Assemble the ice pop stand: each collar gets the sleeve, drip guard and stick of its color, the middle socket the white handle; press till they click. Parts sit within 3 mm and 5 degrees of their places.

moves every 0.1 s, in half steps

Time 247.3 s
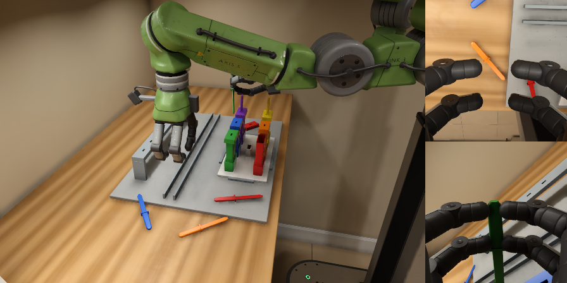C530 R512580473405520525532560573008t518487629i518511630m482513630r482488630e629581507 L481594400500600500525500597024t518520631i518480630m482480630r482520631e556546400

R496500417584486502500
R497500419578490502500
R497504427564494503500
R497506439544496503500
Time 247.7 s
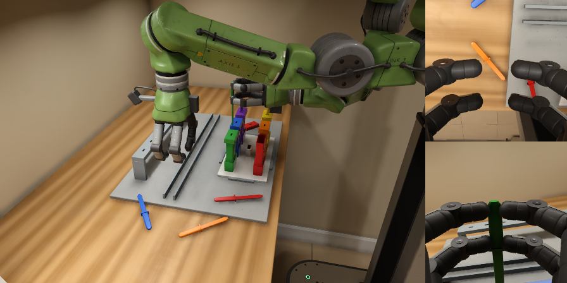C530 R510581456403503525526510596008t518487629i518511630m482513630r482488630e619583500 L481594400500600500525500597024t518520631i518480630m482480630r482520631e556546400

R500504461523498501500
R501502484508500500500
hold
hold
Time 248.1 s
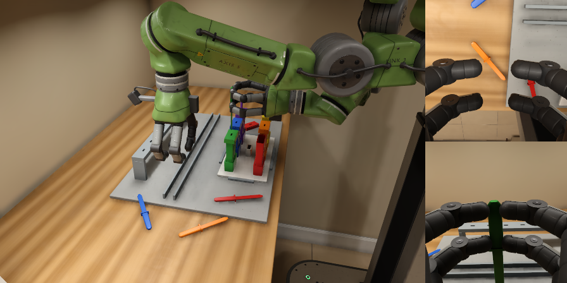C530 R510581450403500525525499597008t518487629i518511630m482513630r482488630e616583497 L481594400500600500525500597024t518520631i518480630m482480630r482520631e556546400

hold
hold
hold
R503500503
hold
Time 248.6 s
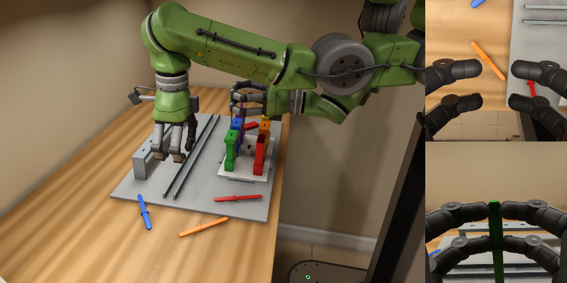C530 R510581451403500525525500597008t518487629i518511630m482513630r482488630e616583497 L481594400500600500525500597024t518520631i518480630m482480630r482520631e556546400

hold
hold
R504502499497500503500
R506508499495500505500
R506512499
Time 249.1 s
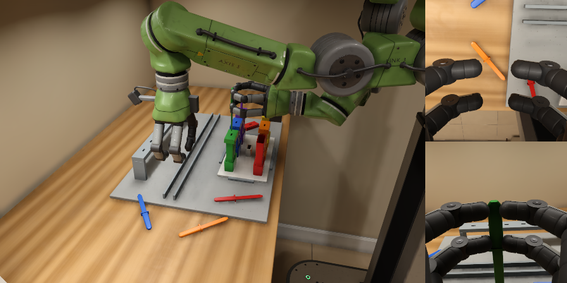C530 R510582451403499525525502597008t518487629i518511630m482513630r482488630e616584497 L481594400500600500525500597024t518520631i518480630m482480630r482520631e556546400

R504514499
R502514500
R502512502
R502506502
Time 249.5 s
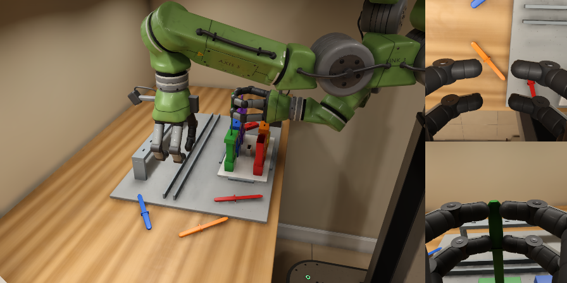C530 R510585450403498525525502597008t518487629i518511630m482513630r482488630e616584497 L481594400500600500525500597024t518520631i518480630m482480630r482520631e556546400

hold
hold
R502518502
R502540502
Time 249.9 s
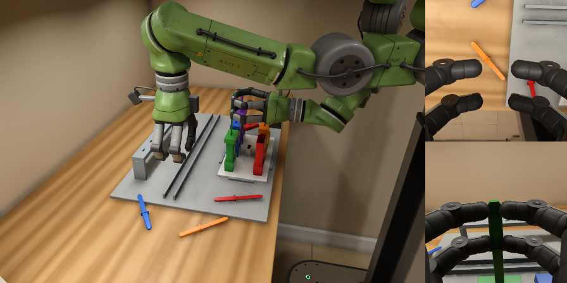C530 R510587450403499525525502597008t518487629i518511630m482513630r482488630e616584497 L481594400500600500525500597024t518520631i518480630m482480630r482520631e556546400

R502552500
R502554502
R502544502
R502532502
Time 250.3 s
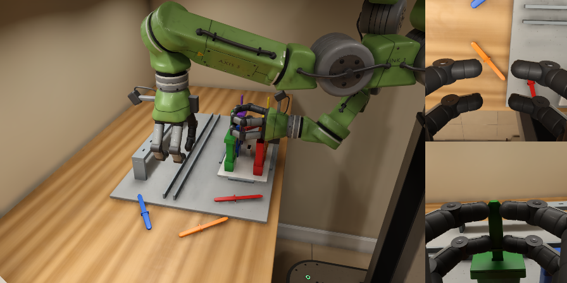C530 R510598450403498525525502597008t518487629i518511630m482513630r482488630e615585496 L481594400500600500525500597024t518520631i518480630m482480630r482520631e556546400

R502518502
R502508502
hold
hold
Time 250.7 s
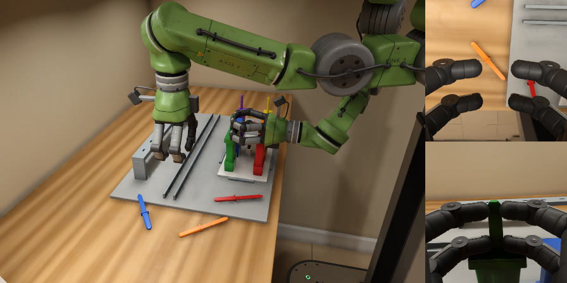C530 R510601450403498525525502597008t518487629i518511630m482513630r482488630e615585496 L481594400500600500525500597024t518520631i518480630m482480630r482520631e556546400

hold
Rt500502499i500496498m500495497r500505497
Rt500501500i500499500m500499500r500501500
Rt500499500i500501500m500501500r500499500
Rt500498500i500502500m500502500r500498500
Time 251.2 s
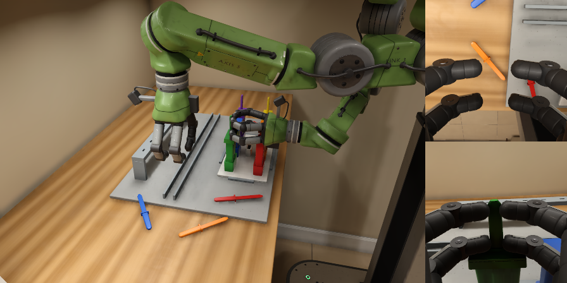C530 R510601450403499525525502597008t518487629i518511630m482514630r482487631e615585496 L481594400500600500525500597024t518520631i518480630m482480630r482520631e556546400

Rt500497500i500503500m500502500r500498500
Rt500497500i500504500m500503500r500497500
Ri500504500r500497500
Rt500498501
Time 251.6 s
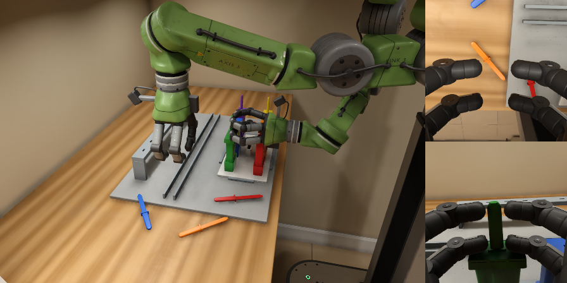C530 R510601450403498525525502597016t518484629i518515630m482516630r482484631e615585496 L481594400500600500525500597024t518520631i518480630m482480630r482520631e556546400

Ri500502501
hold
R500498500502500498500
R496498501503500497500i500501500
R497498503503500497500
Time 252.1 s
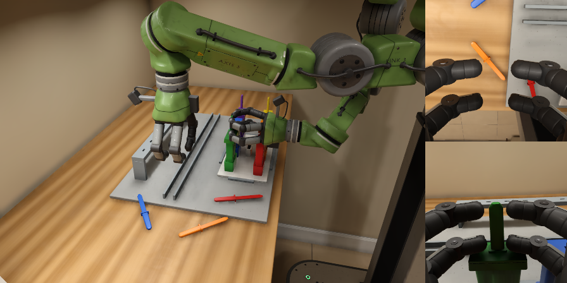C530 R510601450403499525525501597018t518483630i518517631m482517630r482483631e615585495 L481594400500600500525500597024t518520631i518480630m482480630r482520631e556546400

R498500502
hold
hold
hold
Rt500505500i500495500m500495500r500505500
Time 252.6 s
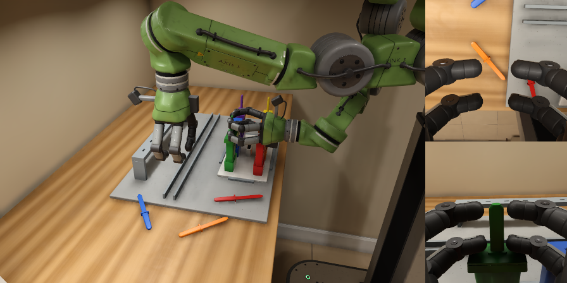C530 R509601451403500525525500597019t518483630i518517631m482517630r482483631e615585495 L481594400500600500525500597024t518520631i518480630m482480630r482520631e556546400

hold
Rt500505500i500495500r500505500
Rt500503500i500495500m500500501r500501500
Rt500501499i500496498m500496498r500505498
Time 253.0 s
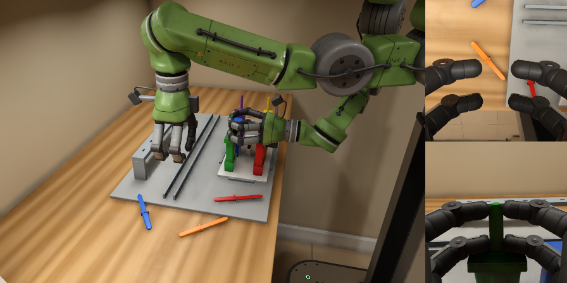C530 R509601451403500525525500597010t518487631i518513631m482514631r482486631e615585495 L481594400500600500525500597024t518520631i518480630m482480630r482520631e556546400

Rt500506495i500487492m500486492r500514492
Rt500512491i500480485m500478485r500521485
Rt500514491i500479485m500477484r500522484
Rt500513492i500480487m500479486
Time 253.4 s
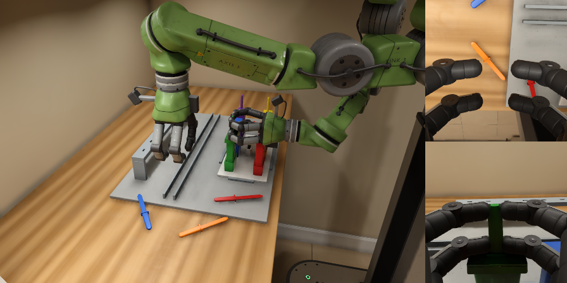C530 R509601451403500525525500597006t518488629i518511629m482511629r482488629e615585495 L481594400500600500525500597024t518520631i518480630m482480630r482520631e556546400

Rr500522486
hold
hold
R502498502500496500500
R502500502
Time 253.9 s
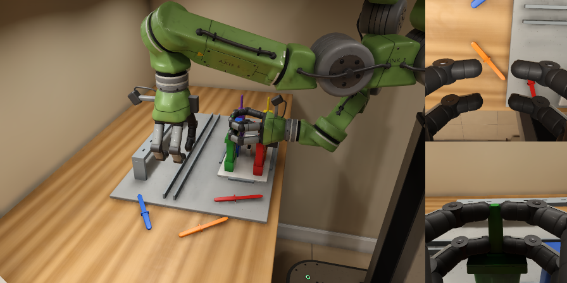C530 R509601451403500523523500597006t518488629i518511629m482511629r482488629e615585496 L481594400500600500525500597024t518520631i518480630m482480630r482520631e556546400

R502508502500496500500
R502516502
R504522501
R504528501
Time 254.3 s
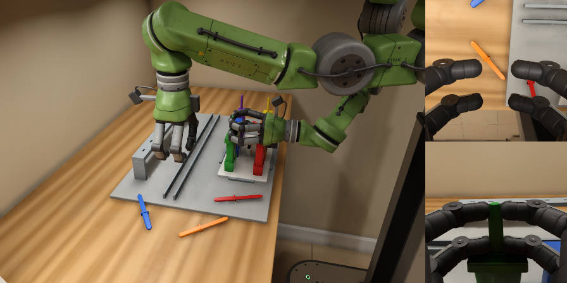C530 R509602450402499522522501598006t518488629i518511629m482512629r482489629e615585496 L481594400500600500525500597024t518520631i518480630m482480630r482520631e556546400

hold
hold
R503514503
R503504503
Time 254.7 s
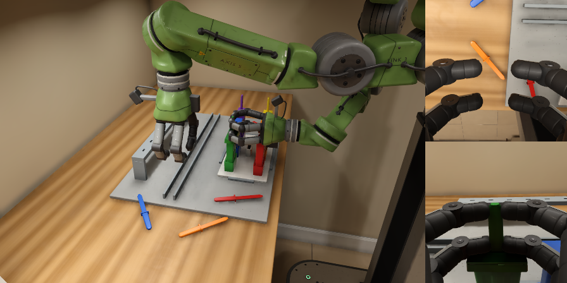C530 R509602450402501522522500598006t518489629i518511629m482512629r482488630e616585496 L481594400500600500525500597024t518520631i518480630m482480630r482520631e556546400

R502502502
hold
hold
hold
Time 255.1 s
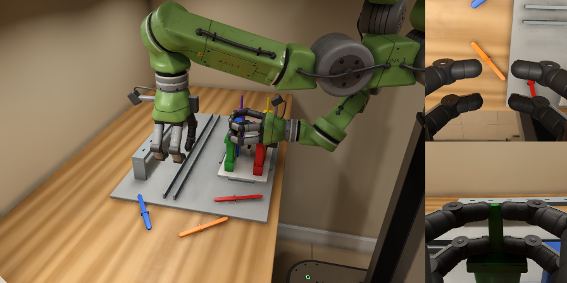C530 R509601450403500522522500597006t518489629i518511629m482512629r482488630e616585496 L481594400500600500525500597024t518520631i518480630m482480630r482520631e556546400

R502498502500500500500
hold
hold
hold
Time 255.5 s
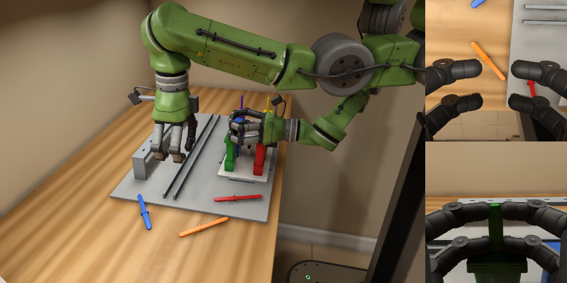C530 R509601450403501522522500597006t518489629i518511629m482512629r482488630e616585496 L480594400500600500525500597024t518520631i518480630m482480630r482520631e556546400

Rt500511493i500482488m500481488r500520487
R504500501t500505497i500491495m500490495r500510495
R504502501t500499500i500499500m500499500r500501500
R504504501502500502500i500501500m500501500r500499500
Rt500499500i500501500m500501500
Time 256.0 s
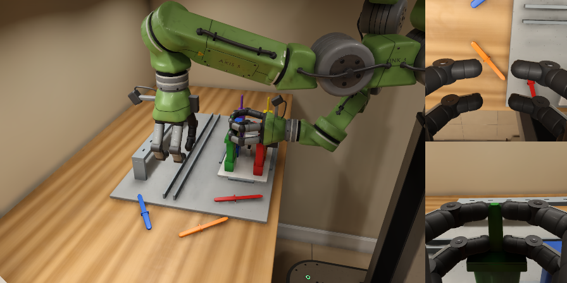C530 R509601450403500522522500597009t518487630i518512630m482513630r482487631e616585496 L481594400500600500525500597024t518520631i518480630m482480630r482520631e556546400

Rt500498499i500501499m500501499r500499499
Rt500496499i500503499m500503499r500497499
Rt500494500i500507500m500506500r500494500
Rt500495501i500507501m500506501r500493500
